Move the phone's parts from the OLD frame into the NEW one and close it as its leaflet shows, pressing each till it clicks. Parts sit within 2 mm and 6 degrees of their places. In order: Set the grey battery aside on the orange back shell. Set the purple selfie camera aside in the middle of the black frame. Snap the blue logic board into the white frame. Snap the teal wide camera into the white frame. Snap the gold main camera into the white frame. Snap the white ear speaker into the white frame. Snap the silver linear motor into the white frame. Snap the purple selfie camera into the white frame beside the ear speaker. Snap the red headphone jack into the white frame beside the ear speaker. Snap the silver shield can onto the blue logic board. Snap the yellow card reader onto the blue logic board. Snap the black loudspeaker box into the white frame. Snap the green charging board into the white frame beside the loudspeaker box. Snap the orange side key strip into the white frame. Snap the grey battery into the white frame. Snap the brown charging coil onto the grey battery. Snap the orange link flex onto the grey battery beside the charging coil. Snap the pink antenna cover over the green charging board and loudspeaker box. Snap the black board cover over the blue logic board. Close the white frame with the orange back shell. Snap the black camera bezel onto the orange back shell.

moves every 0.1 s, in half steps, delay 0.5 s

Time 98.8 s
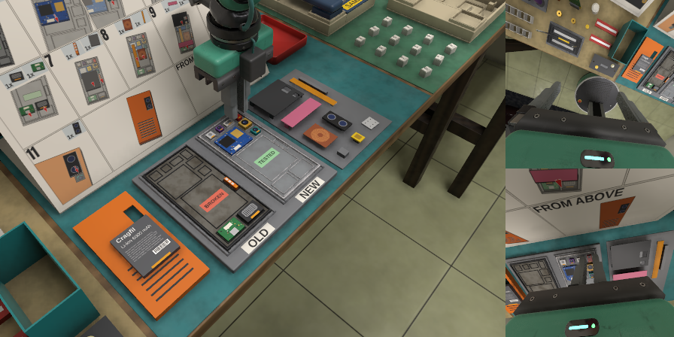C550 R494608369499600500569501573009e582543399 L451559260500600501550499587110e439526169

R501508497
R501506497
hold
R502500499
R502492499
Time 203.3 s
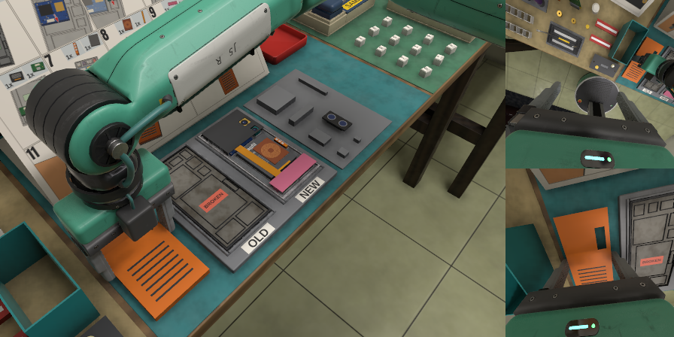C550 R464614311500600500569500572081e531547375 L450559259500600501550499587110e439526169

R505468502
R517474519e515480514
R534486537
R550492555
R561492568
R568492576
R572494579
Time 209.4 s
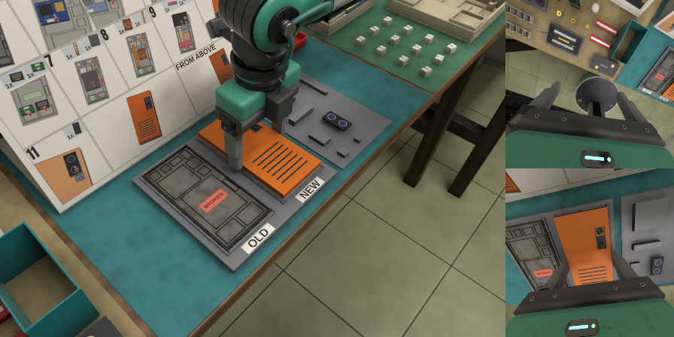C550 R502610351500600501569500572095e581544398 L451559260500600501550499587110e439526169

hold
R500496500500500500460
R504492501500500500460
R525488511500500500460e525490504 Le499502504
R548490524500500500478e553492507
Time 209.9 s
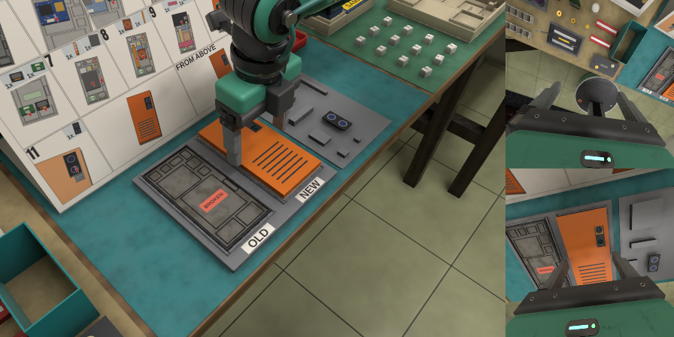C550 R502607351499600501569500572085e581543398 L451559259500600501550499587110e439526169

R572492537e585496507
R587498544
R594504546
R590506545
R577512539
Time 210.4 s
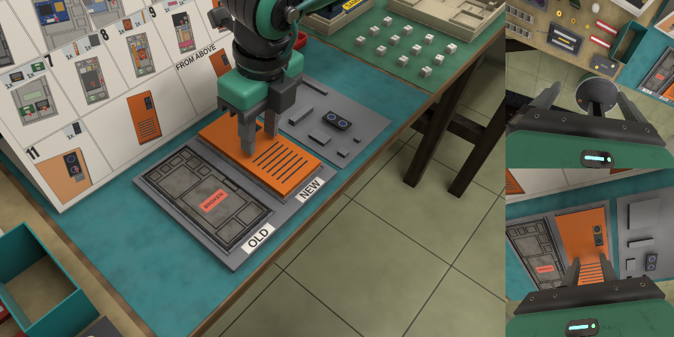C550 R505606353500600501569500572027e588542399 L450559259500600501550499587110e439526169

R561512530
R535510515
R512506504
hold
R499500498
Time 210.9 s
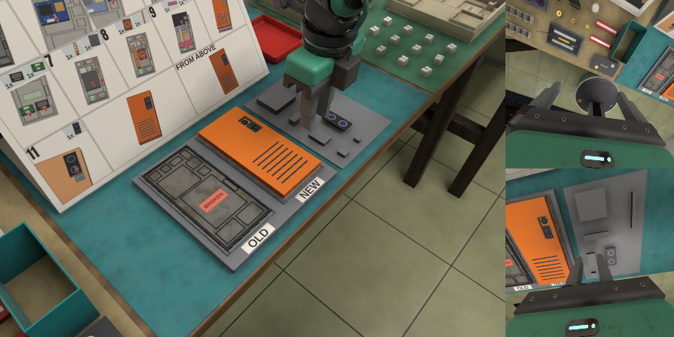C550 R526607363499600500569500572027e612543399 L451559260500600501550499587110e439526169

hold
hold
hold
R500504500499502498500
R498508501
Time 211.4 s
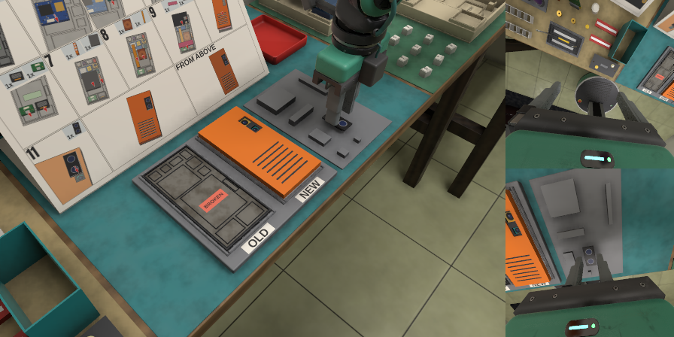C550 R534609368500600500569500572027e622544397 L451559260500600501550499587110e439526169

R500510500
R502508499
R501506497
R501504497
hold
hold
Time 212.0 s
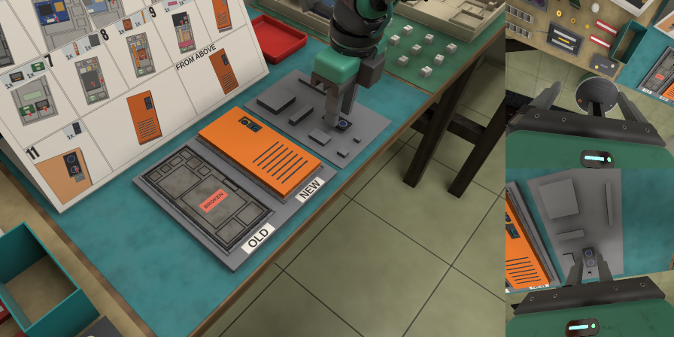C550 R533611368501600500570500572027e621544397 L451559260500600501550499587110e439526169

hold
R501498497500500500497
hold
R501498497500500500497
hold
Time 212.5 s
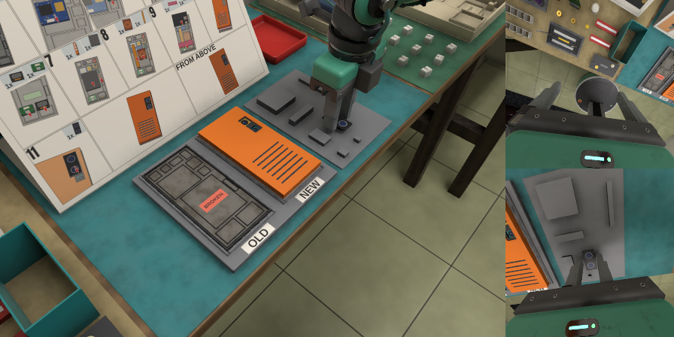C550 R534612368501600500570500572027e621545397 L451559260500600501550499587110e439526169

R502498499500500500497
hold
hold
hold
R499492498
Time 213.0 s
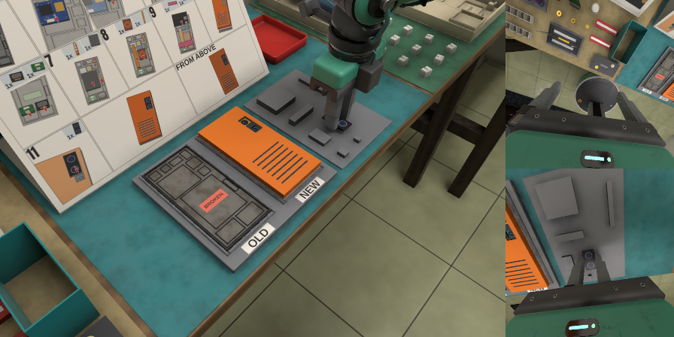C550 R534612368501600500570500572022e621545397 L451559260500600501550499587110e439526169

R499486498
R501482497
R497482497
R475486494e467492509
R448490490e437490513
R423490486e412492514
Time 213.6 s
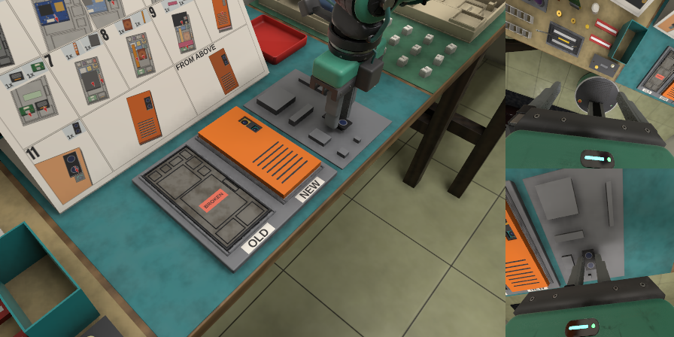C550 R534612368501600500570500572021e621545397 L451559260500600501550499587110e439526169

R407488483e394496511
R401488481e387492505
R403488483e392496499
R419490486e411496495
R437492488e432498494
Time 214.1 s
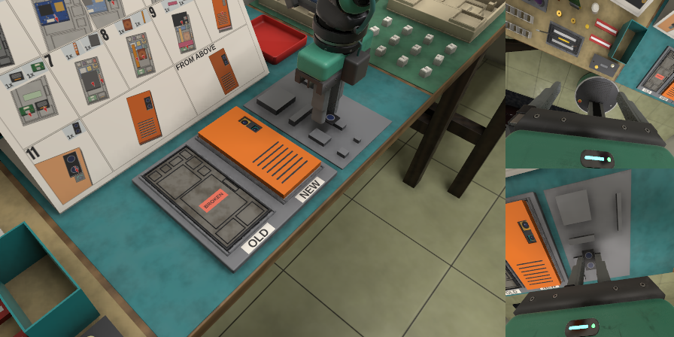C550 R523608367501600500570500572021e610543399 L451559260500600501550499587110e439526169

R466498493
R490502497
hold
hold
hold
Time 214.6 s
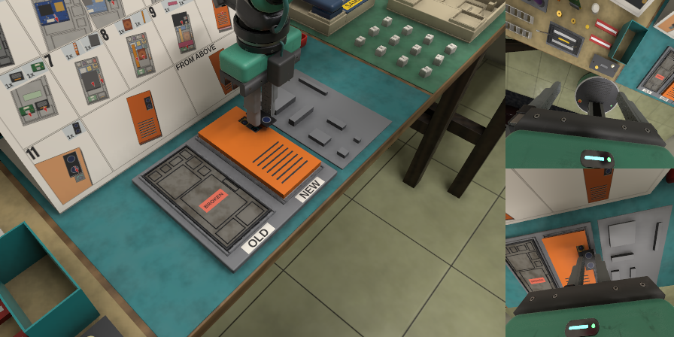C550 R500606363501600500570499572021e585541399 L451559260500600501550499587110e439526169

hold
hold
R502502499
R504508499
R504508499
R501506497
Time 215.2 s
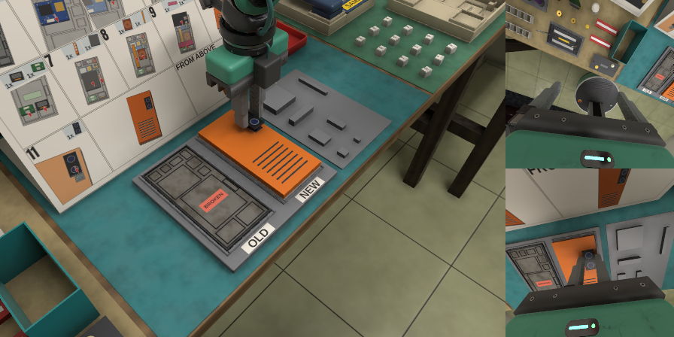C550 R499606363501600500570500572021e584542399 L451559260500600501550499587110e439526169

R501502497
R502502499
R502500499
hold
hold
R501498497500498500504
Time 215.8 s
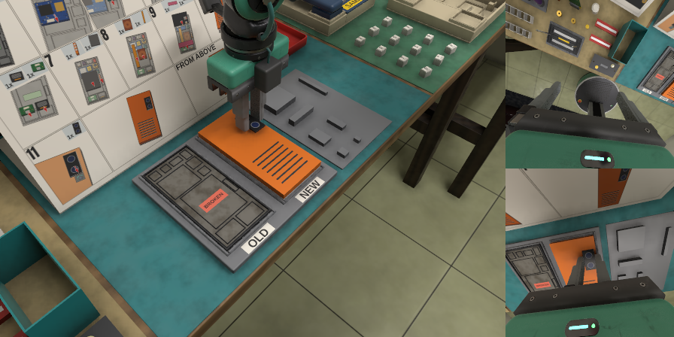C550 R499608363501600500570500572021e584542399 L451559260500600501550499587110e439526169

hold
R501494497500500500500
R502486499
R502484499
hold
hold
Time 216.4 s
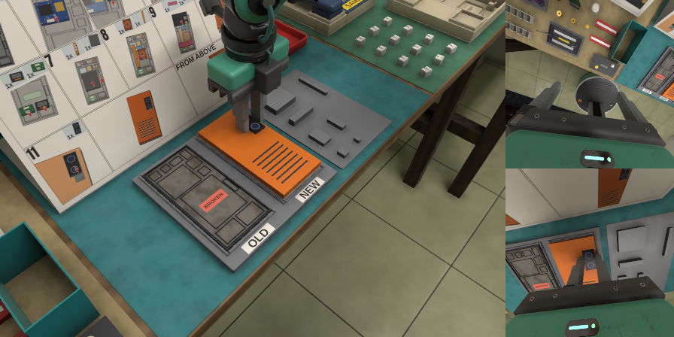C550 R499609363501600500569499572025e584542399 L451559260500600501550499587110e439526169

hold
R500498500500500500475
hold
R501498497
hold
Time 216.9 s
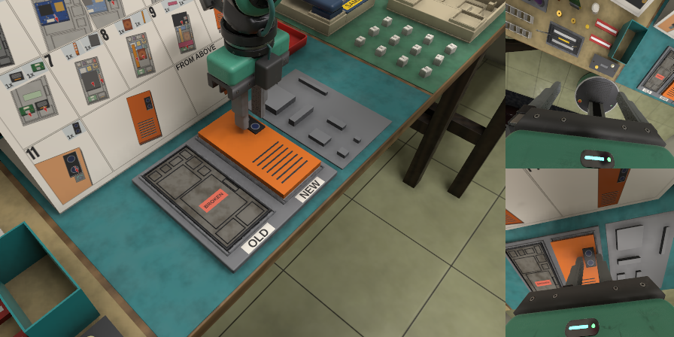C550 R499606362501600500569500572025e584542399 L451559260500600501550499587110e439526169

R501502497
R500506500
R500508500
R502508499
hold
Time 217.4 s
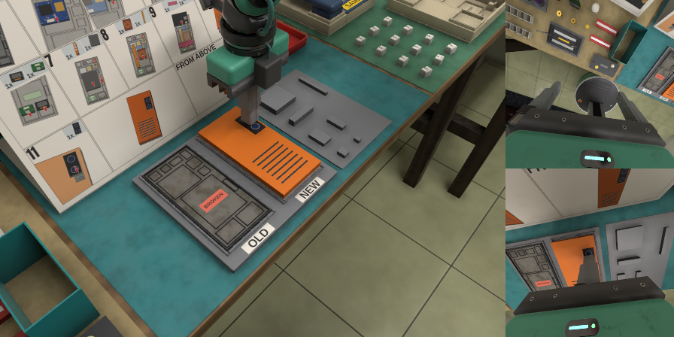C550 R499606362501600500569500572000e584542399 L451559260500600501550499587110e439526169

R502504499
R502500499
R502492499
R501482497
R501474497
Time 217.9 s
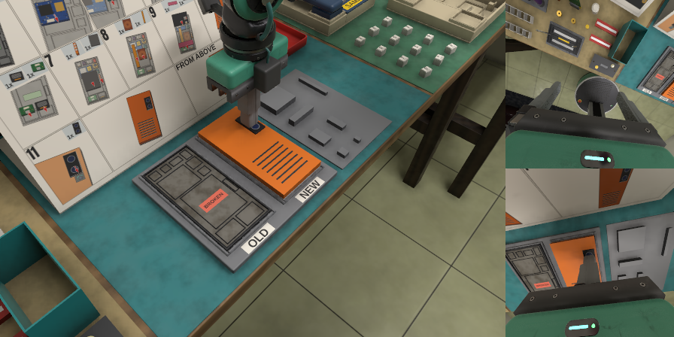C550 R499608363501600500569500572000e584542399 L451559259500600501550499587110e439526169

R501476497501500502500
hold
R502496499
hold
hold
R508474493500500500540
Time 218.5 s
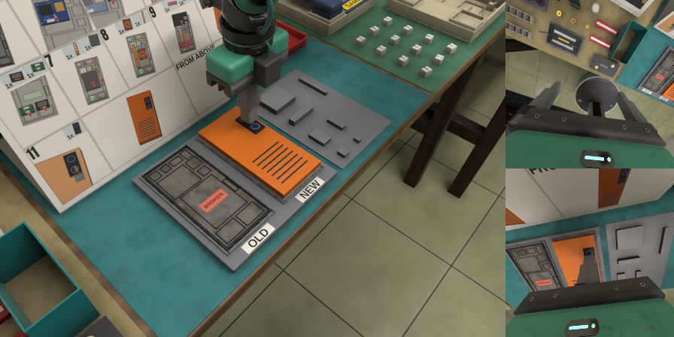C550 R499604362501600500569500572000e584541399 L451559260500600501550499587110e439526169

R514446487500500500540
R519424481502500499540
R520418478502500499540e504468499
R519422481500500500540e506466498
R516436484
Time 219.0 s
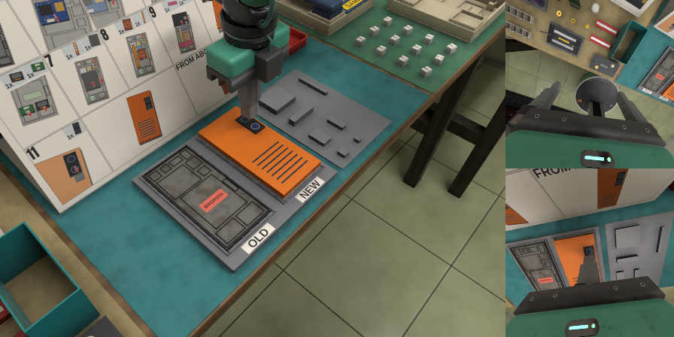C550 R499602362500600500569500572000e585540399 L451559260500600501550499587110e439526169

R510464492
R503488497
hold
hold
hold
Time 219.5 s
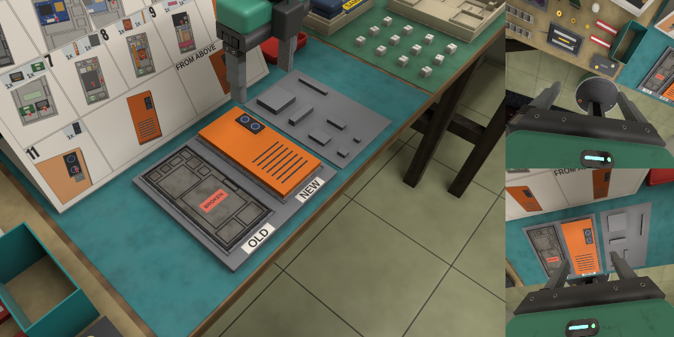C550 R504582357500600500569500572080e587533399 L451559259500600501550499587110e439526169

hold
hold
hold
hold
hold
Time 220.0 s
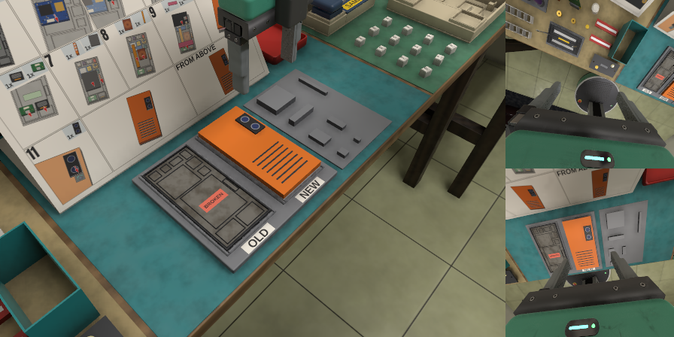C550 R504581357500600500569500572080e587532399 L451559260500600501550499587110e439526169

hold
hold
hold
hold
hold
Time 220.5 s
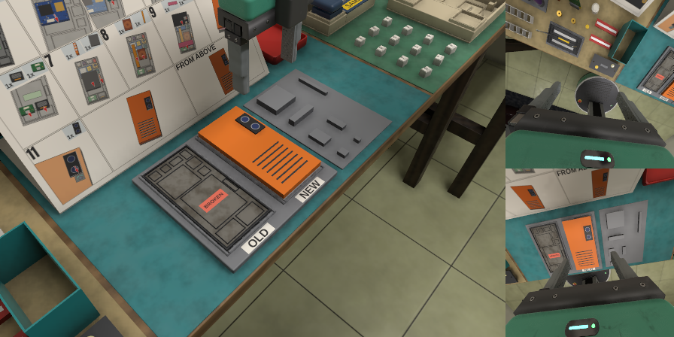C550 R504581357500600500569500572080e587532399 L451559260500600501550499587110e439526169

done
